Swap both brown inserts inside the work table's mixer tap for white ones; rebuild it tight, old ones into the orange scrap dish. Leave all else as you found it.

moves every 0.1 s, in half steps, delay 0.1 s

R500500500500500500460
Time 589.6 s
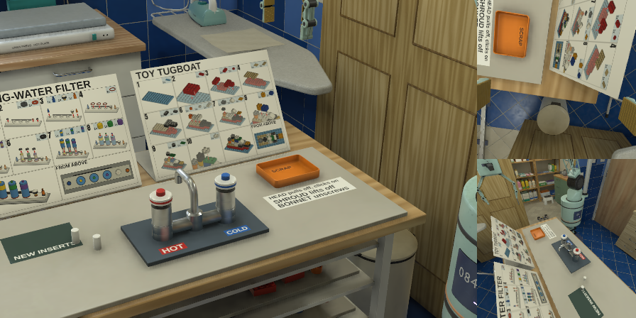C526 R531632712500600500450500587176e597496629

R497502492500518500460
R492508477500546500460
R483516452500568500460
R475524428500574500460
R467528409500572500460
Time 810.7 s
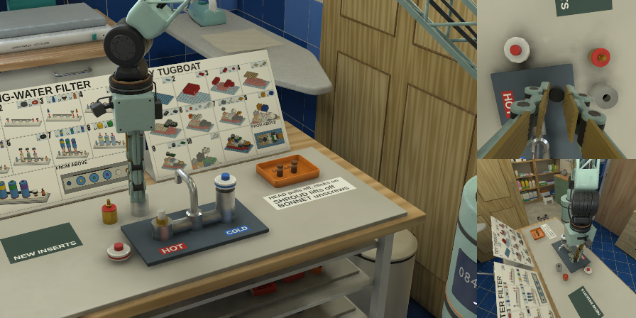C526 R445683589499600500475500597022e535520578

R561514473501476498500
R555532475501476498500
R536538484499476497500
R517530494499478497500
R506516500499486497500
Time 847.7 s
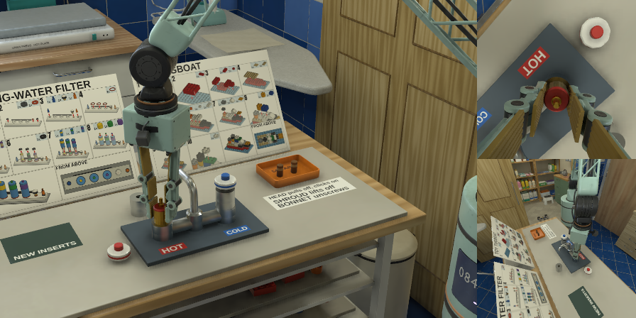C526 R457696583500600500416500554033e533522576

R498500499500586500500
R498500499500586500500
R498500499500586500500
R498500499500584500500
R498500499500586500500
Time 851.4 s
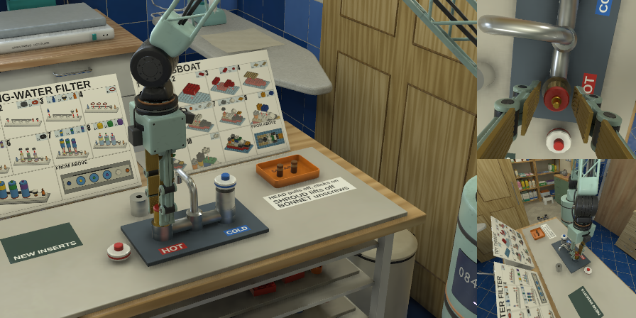C526 R457697583500600500549500413050e534521576

R500444500
R497430501501500498512
R492430514
R484442530
R469468556
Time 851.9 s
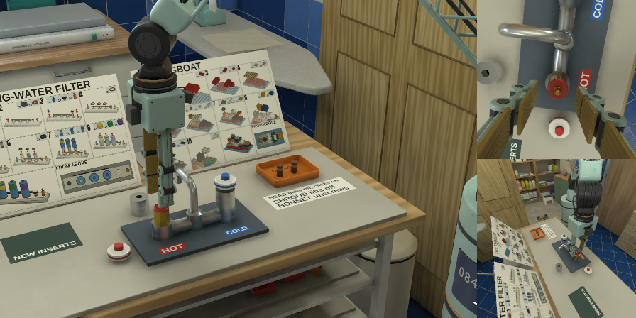C526 R456682585500600500549500413062e541515577

R456488577
R446512591
R448526593
R451546584
R462562569
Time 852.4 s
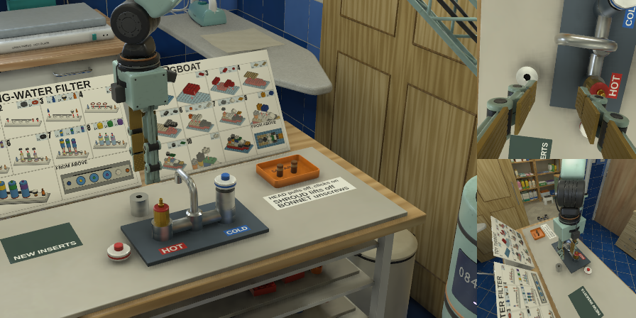C526 R445682605501600499549499413062e533524589

R475570546
R486566524
R494550510
R499534504
R500516500
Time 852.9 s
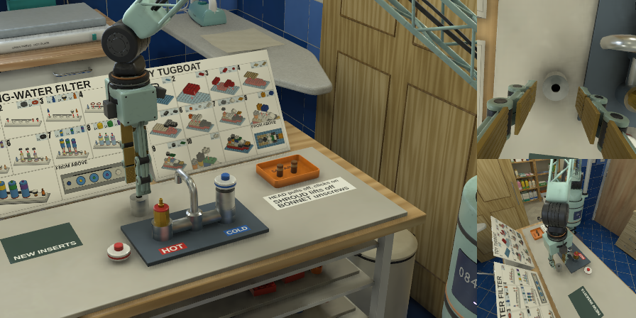C526 R440696614501600499549499413062e525534594

R500506500501500503500
hold
hold
R501512498
R501524498
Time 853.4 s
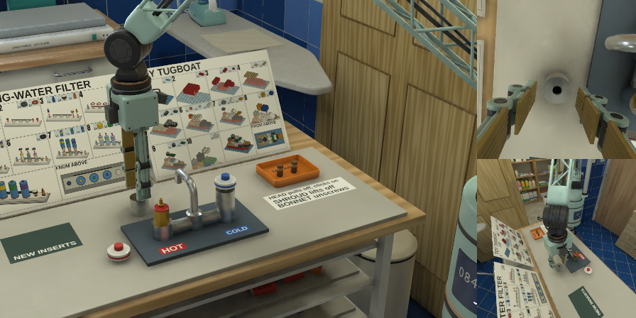C526 R440698614500600500549500413062e525534594

R500536500
R500536500
R500532500
R500522500
hold
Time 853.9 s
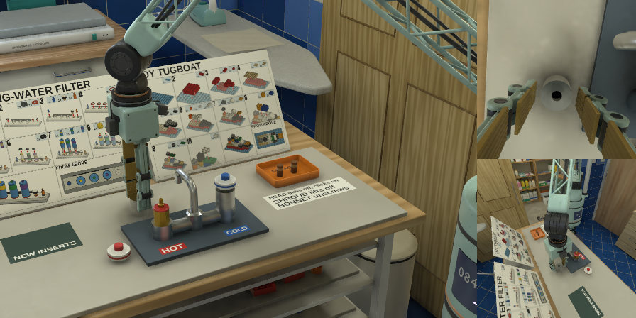C526 R440706614500600500549500413062e522539595

hold
hold
R500500500500500500460
R500502500500500500460
R500500500500500500460
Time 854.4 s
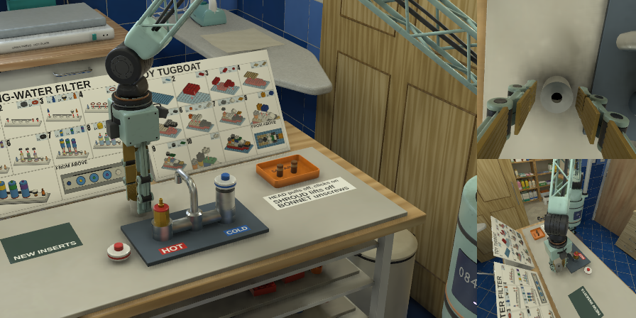C526 R440707614500600500549500413061e522539595

R500500500500500500460
R500500500500500500460
R500500500500500500490
R500500500500500500490
R500500500500500500490
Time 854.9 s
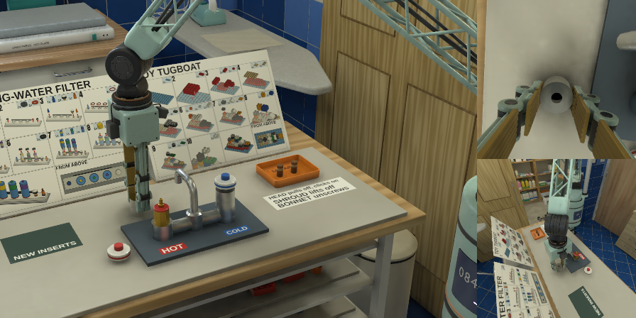C526 R440707614500600500549500413043e522539595

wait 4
R500486500
R500470500
R501442496
R504422491
R513404477
R521404463
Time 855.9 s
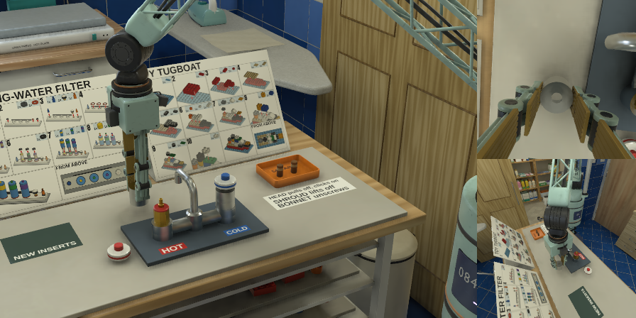C526 R441694612499600500549500413043e529529592

R533416444
R539432429
R546450417
R550464412
R548482418
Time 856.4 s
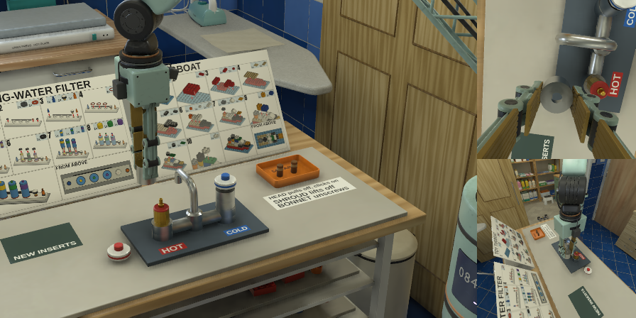C526 R449677598499600501549501413043e540517583

R539500429
R527526455
R512544477
R502544494
R500532500
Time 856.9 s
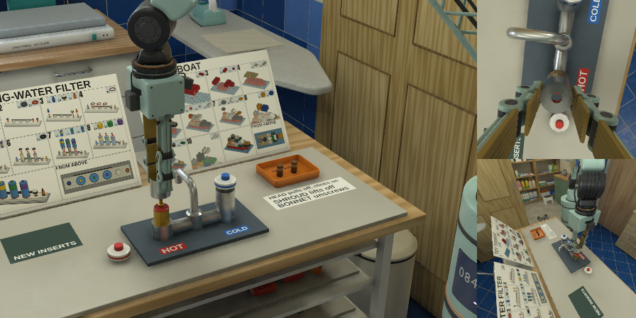C526 R457680583500600501549500413043e541514575

R502514501
hold
hold
hold
R498506499
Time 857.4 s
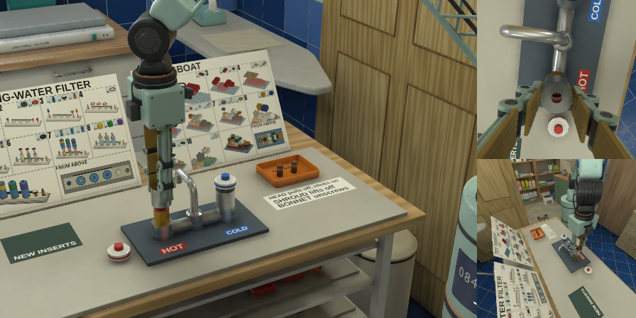C526 R457683583500600500549500413043e541515576

R497512497
R497518497
R498518499
R500526500
R500532500
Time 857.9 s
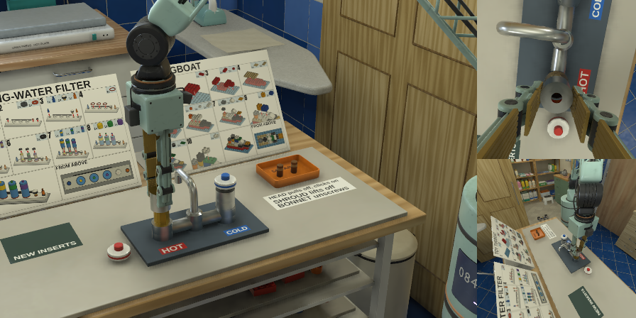C526 R457686583500600500549500413043e538517575

R500536500
R500530500
R500524500
R500516500
R500508500
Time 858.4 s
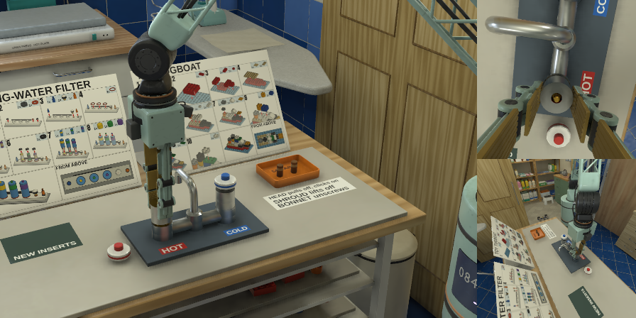C526 R457694583500600500549500413043e534521576

hold
hold
R500502500500500500518
hold
hold
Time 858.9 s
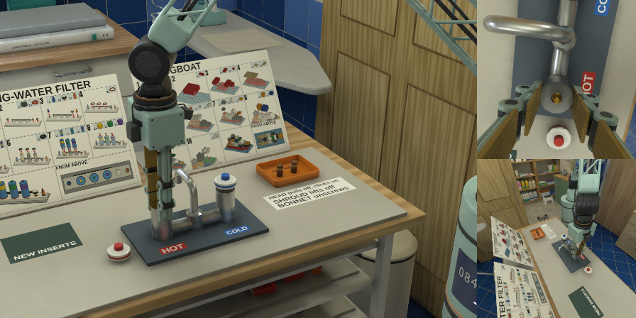C526 R457694583500600500549500413044e534521576

hold
hold
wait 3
R500486500
R500468500500500500506
R500444500
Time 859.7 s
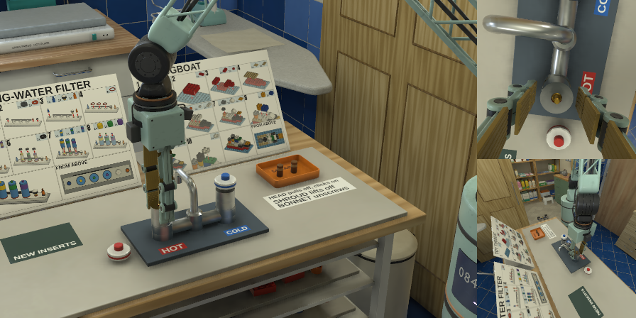C526 R457693583500600500549500413062e536519576

R497432497
R481442484
R461466467
R438502451
R427526441
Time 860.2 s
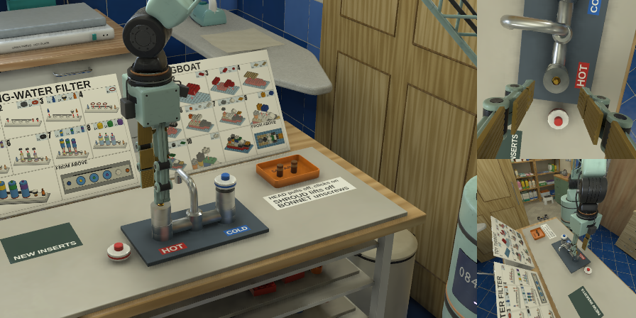C526 R452680579500600500549500413068e538517572

R425550440
R434566445
R455570462
R473568476
R487552490
